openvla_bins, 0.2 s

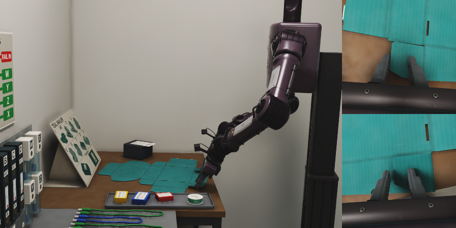R 151 250 1987, -53 84 4, 16 5 99, 30. L 113 288 1768, -47 79 38, 16 -35 92, 32. Base. Camera 589, 3 -99 -16

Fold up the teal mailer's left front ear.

128 128 128 128 128 128 69 129 116 133 128 128 128 71 128 128 128
